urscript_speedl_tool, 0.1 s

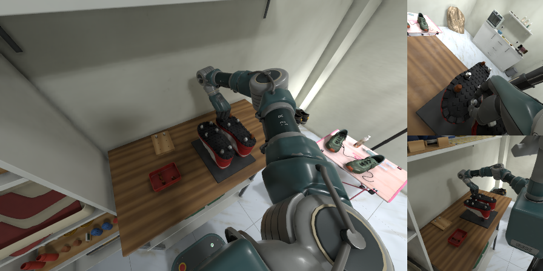R 97 484 541, 1 100 0, 68 -1 -73, 4, tips 15 34 123, 16 61 126, 7 45 63, -10 43 56, -22 42 51. Base. Head -30 49. Camera 677, 0 76 65, 100 0 0

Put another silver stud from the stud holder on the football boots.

speedl(in_tool([-0.003, -0.004, 0.000, 0.03, 0.04, 2.00]), a=5)
rq_move(255)
set_thumb([0.000, 0.000, 0.000])
set_index([0.000, 0.000, 0.000])
set_middle([0.000, 0.000, 0.000])
set_ring([0.000, 0.000, 0.000])
set_little([0.000, 0.000, 0.000])
set_base([0.000, 0.000, 0.00])
set_head([0.00, 0.00])
